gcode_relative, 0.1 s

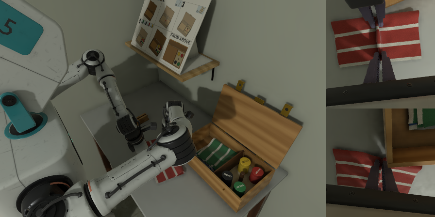R 501 -19 22, -9 2 -100, -22 -97 0, 9. L 411 4 24, 29 -6 -96, -22 -97 0, 8. Base. Camera 143 -538 818, 41 65 -64, 82 -58 -5

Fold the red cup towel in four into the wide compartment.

T1 G91 G1 X-1.7 Y0.0 Z8.1 A0.0 B0.0 C0.0 S8.2
T2 G91 G1 X-0.9 Y-0.5 Z7.7 A0.0 B0.0 C0.0 S4.5
